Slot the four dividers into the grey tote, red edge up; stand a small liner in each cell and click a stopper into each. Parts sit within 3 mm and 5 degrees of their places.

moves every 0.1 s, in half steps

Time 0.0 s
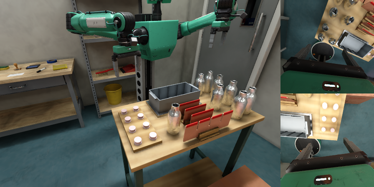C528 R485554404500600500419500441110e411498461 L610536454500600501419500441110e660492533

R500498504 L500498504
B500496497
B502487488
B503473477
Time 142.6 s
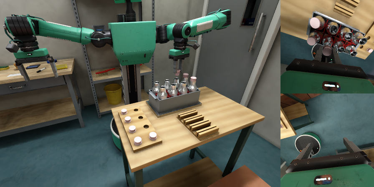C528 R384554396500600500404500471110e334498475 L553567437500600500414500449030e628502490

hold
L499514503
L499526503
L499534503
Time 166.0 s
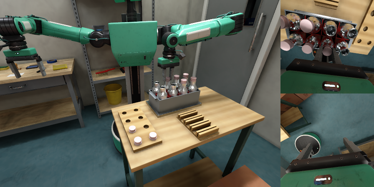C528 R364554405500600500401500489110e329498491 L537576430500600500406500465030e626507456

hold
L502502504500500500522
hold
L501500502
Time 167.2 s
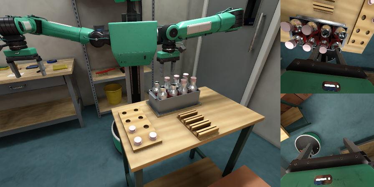C528 R364554405500600499401500489110e329498491 L534567423500600500406500465052e622502453

L464518398e444508440
L464528398e442518441
L466534399e441522444
L466536399e437524445
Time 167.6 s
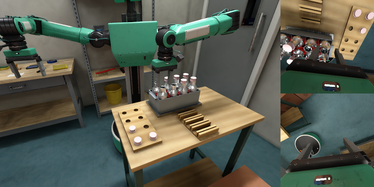C528 R364554404500600499401500489110e329498491 L526573400500600501406500465052e610505441

L466536397e434526447
L464538398e431528450
L466538399
L467540401
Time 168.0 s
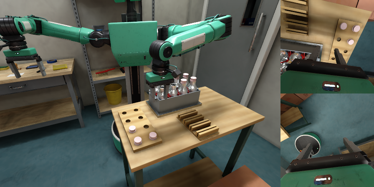C528 R364554404500600499401500489110e329498491 L518580378500600501406500465052e595511430

L469548404
L470556410
L475562428
L483564448
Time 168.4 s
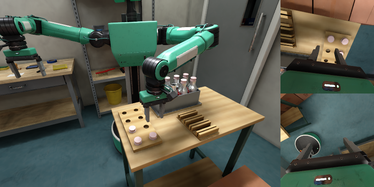C528 R364554404500600499401500489110e329498492 L511592359500600501406500465052e579520423

L492552473
L498536490
L501516497
hold
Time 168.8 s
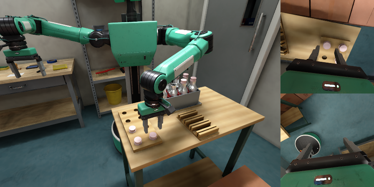C528 R364554405500600499401500489110e329498492 L510601355500600500406500465052e574525421

hold
hold
hold
L503508503
L503522503
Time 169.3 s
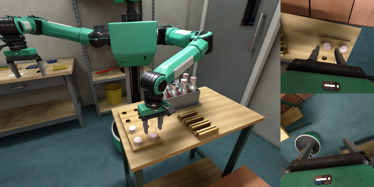C528 R364554405500600499401500489110e329498492 L510602355500600500406500465052e574526421

L502538504
L502544504
L503538503
L503524501
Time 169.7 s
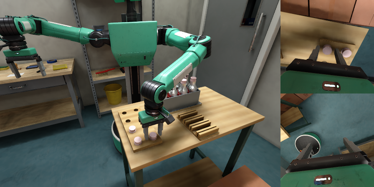C528 R364554404500600499401500489110e329498492 L510610355500600500406500465052e573530421

L501510502
hold
hold
L502498504500500500460
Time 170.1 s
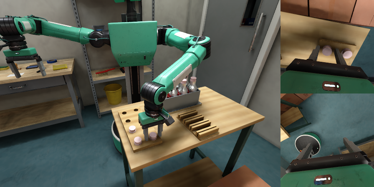C528 R364554405500600499401500489110e329498492 L510611356500600500406500465051e573531421

L502498504500500500460
L503498501500500500460
hold
hold
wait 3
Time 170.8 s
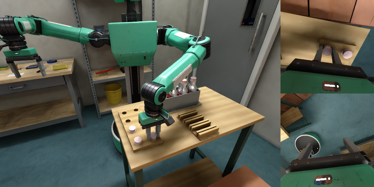C528 R364554405500600499401500489110e329498492 L510611355500600500406500465030e573531421

L502484504
L502464504
L502436504
L503414507
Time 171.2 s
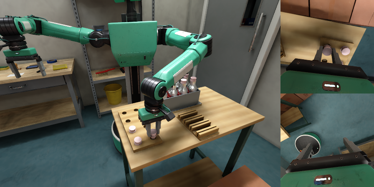C528 R364554404500600499401500489110e329498492 L510604356500600500406500465030e574527421

L510400517e520440506
L517398532
L526406547
L534420564
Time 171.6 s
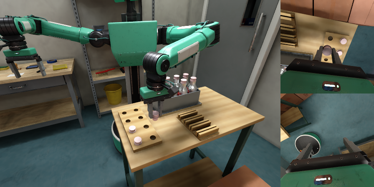C528 R364554405500600499401500489110e329498492 L513584362500600500406500465030e582514424

L542438576
L548452586
L552468593
L552480597
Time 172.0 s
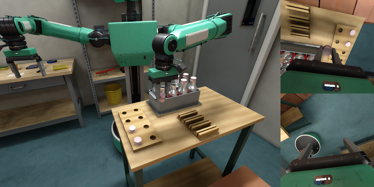C528 R364554405500600499401500489110e329498491 L523573379500600499406499465030e599507433

L552484597
L552486597e570486556
L553486596e567486559
L551486596
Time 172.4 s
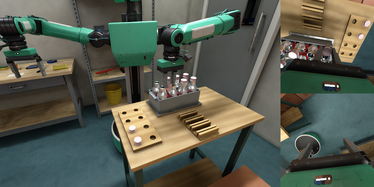C528 R364554405500600499401500489110e329498491 L534570399500600499406500465030e615505445

L547486586
L540490572
L528492551
L517496532
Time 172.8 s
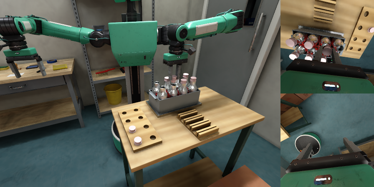C528 R364554405500600499401500489110e329498491 L542567414500600499406500465030e625504456

L509498515
hold
hold
hold
hold
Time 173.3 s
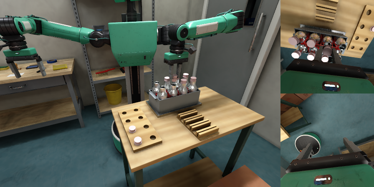C528 R364554405500600499401500489110e329498491 L543567415500600500406500465030e626505458

L499512503
L499526503
L499534503
L500534500e500510496
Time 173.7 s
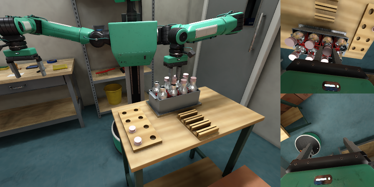C528 R364554405500600499401500489110e329498491 L543572416500600500406500465030e626507457

L501534502
L501530502
L501526502
L503530501
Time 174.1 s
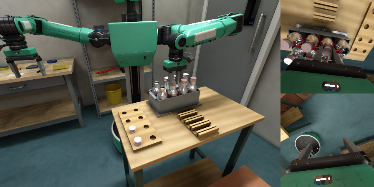C528 R364553405500600499401500489110e329498491 L543576416500600500406500465030e626508456

hold
hold
L501518502
L501506502
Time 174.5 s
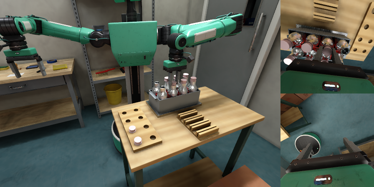C528 R364554405500600499401500489110e329498491 L543576415500600499406500465030e626509456

L502504504
L502504504
hold
hold
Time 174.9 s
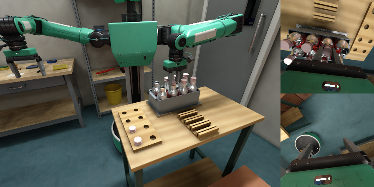C528 R364554405500600499401500489110e329498491 L543576415500600500406500465030e626509456

L501504502501500502522
hold
hold
hold
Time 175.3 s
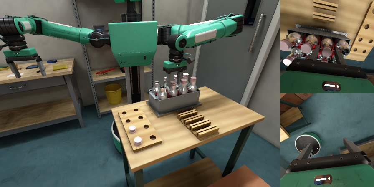C528 R364554404500600500401500489110e329498491 L543577415500600500406500465052e626509456

L502494504
L502484504
L501468502
L493450494
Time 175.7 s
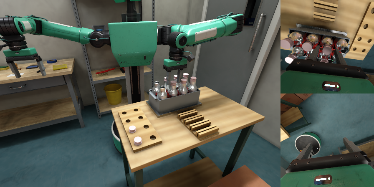C528 R364554405500600499401500489110e329498491 L543574416499600500406500465052e626508456

L484442483e480468485
L463464467e461472463
L442492450
L430522440
